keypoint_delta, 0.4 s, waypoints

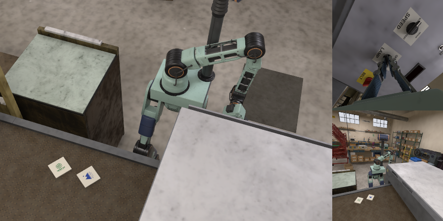R 361 1510 971, -30 0 -95, 76 -61 -24, 10. Camera 1589, 4 80 60, 100 -5 0

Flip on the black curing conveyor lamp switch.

R501499500511499497493506503
